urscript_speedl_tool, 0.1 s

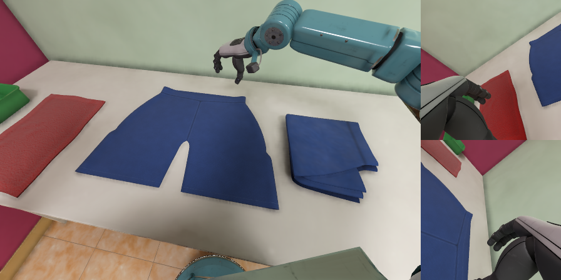R 59 302 512, 0 96 27, -76 -17 63, 63, tips 15 9 125, 21 87 126, 4 87 125. L -496 158 119, 0 100 0, 17 0 -99, 96, tips 15 12 123, 21 -106 124, 4 -106 125. Base. Head -10 52. Camera 1289, 0 79 62, 100 0 0

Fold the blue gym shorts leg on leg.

speedl(in_tool([-0.093, -0.043, 0.165, -0.11, -0.14, -0.55]), a=5) # right
rq_move(110) # right
set_thumb([0.000, -0.106, 0.010]) # right
set_index([0.000, 0.036, 0.000]) # right
set_middle([0.000, -0.010, 0.000]) # right
speedl(in_tool([0.000, 0.000, 0.000, 0.00, 0.00, 0.00]), a=5) # left
rq_move(0) # left
set_thumb([0.000, 0.000, 0.000]) # left
set_index([0.000, 0.000, 0.000]) # left
set_middle([0.000, 0.000, 0.000]) # left
set_base([0.000, 0.000, 0.00])
set_head([0.00, 0.00])
